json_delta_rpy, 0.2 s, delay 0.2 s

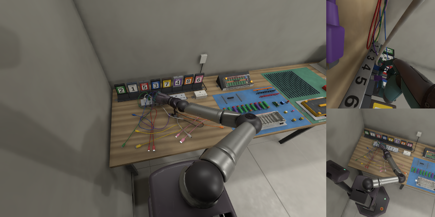R 673 44 64, 94 6 -34, -1 99 14, 2, tips 15 34 106, 24 57 109, 7 46 62, -10 44 55, -22 42 50. Base. Camera 15 138 763, 60 -12 -79, -19 -98 0

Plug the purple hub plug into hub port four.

{"arm": {"position": {"x": 0.7, "y": -0.2, "z": -2.2}, "rotation": {"roll": 1.0, "pitch": 0.3, "yaw": 0.0}, "grip": 0.00, "thumb": {"thumb_x": -0.8, "thumb_y": -3.2, "thumb_z": 2.2}, "index": {"index_x": -0.7, "index_y": 2.9, "index_z": 2.4}}}
